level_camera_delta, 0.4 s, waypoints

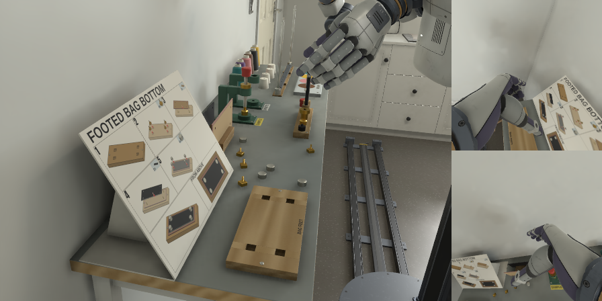R 92 56 1289, -35 57 -74, -86 11 49, 96, tips 15 -12 123, 21 106 124, 4 106 125, -13 107 122, -28 104 102. L 136 149 655, -71 67 22, 24 -5 97, 86, tips 15 12 123, 18 -105 124, 4 -72 117, -12 -76 120, -27 -90 108. Base. Camera 515, 1 43 90, 100 -2 0

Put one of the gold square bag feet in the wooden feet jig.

R500500499 L500500499500500500486t500500500i498500500m502529458r502537450l506552454
